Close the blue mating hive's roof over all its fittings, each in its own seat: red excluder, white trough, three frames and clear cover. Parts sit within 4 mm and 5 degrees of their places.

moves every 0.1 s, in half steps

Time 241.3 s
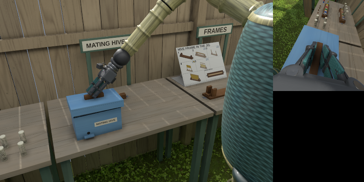C526 R442620496433567468460505592022e566497517

R498508490506500500500
R500512494506500498500
R502514498506500498500
R502516500
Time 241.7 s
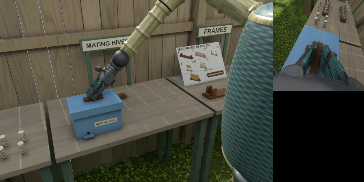C526 R442623495434570471460501592022e565498516

R502514502
R502506504
hold
hold
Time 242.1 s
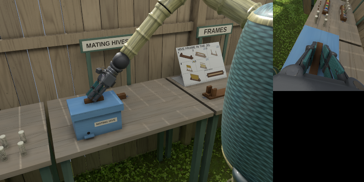C526 R442625495434570471460500592022e564500517

hold
R500500498500500500510
hold
hold
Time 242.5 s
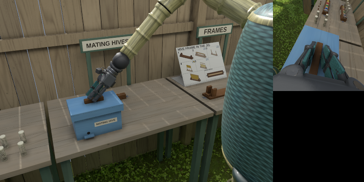C526 R442625495434570471460500592031e564500517

hold
R500496500
R504478502
R512456504500500500526
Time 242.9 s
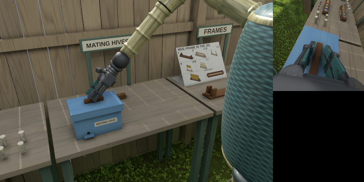C526 R442624495434570471460501592032e565498516

R532438512
R552434520
R564436528
R564444530500500500500
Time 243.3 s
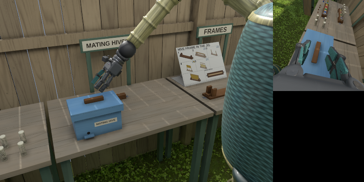C526 R452610499434569472461500592058e575485516

R550456522
R534468512
R516484504
R504496504
